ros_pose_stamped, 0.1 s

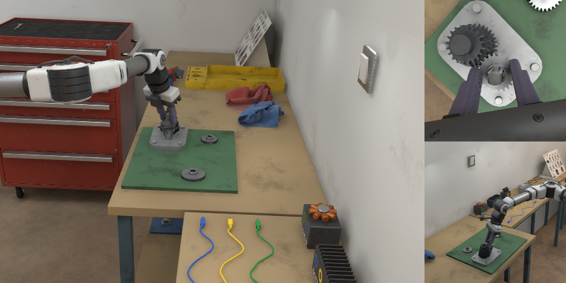R 747 379 104, 16 31 -94, 89 -46 0, 36. Camera 1034 -1051 699, -9 90 -42, 99 12 4
pose: {position: {x: 0.7471, y: 0.3793, z: 0.1044}, orientation: {x: -0.841, y: -0.513, z: -0.150, w: 0.090}}
gripper: {position: 0.0356}

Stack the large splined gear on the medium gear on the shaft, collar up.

pose: {position: {x: 0.7471, y: 0.3793, z: 0.1094}, orientation: {x: -0.841, y: -0.513, z: -0.150, w: 0.090}}
gripper: {position: 0.0410}
